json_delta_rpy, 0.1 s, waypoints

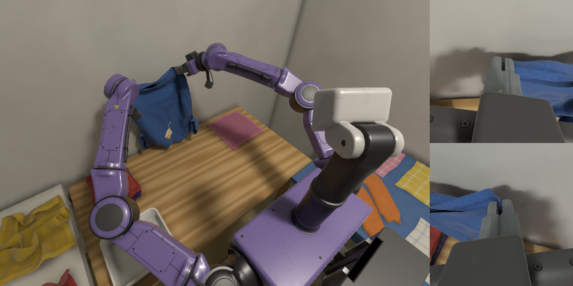R 761 -73 437, 81 33 -48, 38 -92 0, 4. L 760 174 437, 87 -15 -47, -17 -98 0, 2. Base. Camera 22 302 865, 54 -42 -73, -60 -80 1

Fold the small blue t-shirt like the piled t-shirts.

{"right": {"position": {"x": -9.3, "y": -0.4, "z": -27.5}, "rotation": {"roll": 0.1, "pitch": -0.4, "yaw": 1.9}, "grip": 0.02}, "left": {"position": {"x": -9.4, "y": 0.1, "z": -27.1}, "rotation": {"roll": -0.2, "pitch": -1.7, "yaw": 0.1}, "grip": 0.06}, "base": {"forward": -0.1, "left": 0.0, "turn_left": 0.0}}
